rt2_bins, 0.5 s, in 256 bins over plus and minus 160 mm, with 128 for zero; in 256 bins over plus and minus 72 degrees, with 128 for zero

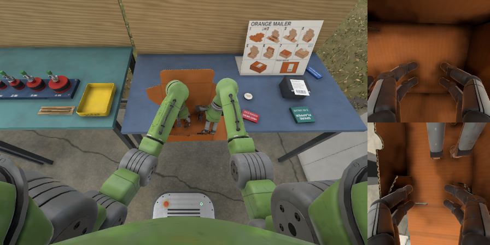R 474 -108 817, -13 24 -96, 99 4 -12, 63, tips 19 -40 146, 18 40 146, -18 40 146, -18 -40 147. L 505 24 798, 1 -1 -100, -3 100 -1, 46, tips 19 31 147, 18 -30 147, -18 -30 147, -18 31 147. Base. Head 0 60. Camera 96 0 1512, 50 0 -87, 0 -100 0

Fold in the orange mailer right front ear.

0 137 50 141 147 109 143 1 128 105 128 128 151 128 128 150 128 128 106 128 128 128 128 128 128 128 162 128 127 129 128 128 128 128 128 128 128 128 128 128 128 128 128 128
